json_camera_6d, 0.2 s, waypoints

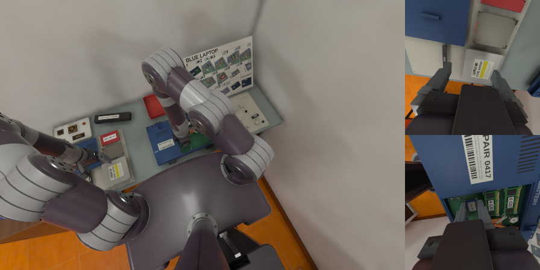R -98 37 868, 0 41 91, -40 -84 37, 26. L -499 142 769, 1 40 91, 92 -37 16, 94. Base. Camera 863, 0 -40 -91
{"right": {"position": [-0.098, 0.037, 0.868], "rotation": [-0.915, 0.369, -0.164, -0.404, -0.836, 0.371], "gripper": 0.026}, "left": {"position": [-0.499, 0.142, 0.769], "rotation": [-0.398, -0.838, 0.373, 0.917, -0.366, 0.156], "gripper": 0.094}, "base": [0.000, 0.000, 0.000]}

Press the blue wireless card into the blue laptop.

{"right": {"position": [-0.098, 0.038, 0.868], "rotation": [-0.915, 0.370, -0.164, -0.404, -0.836, 0.371], "gripper": 0.041}, "left": {"position": [-0.499, 0.142, 0.769], "rotation": [-0.398, -0.838, 0.373, 0.917, -0.366, 0.156], "gripper": 0.094}, "base": [0.000, 0.000, 0.000]}
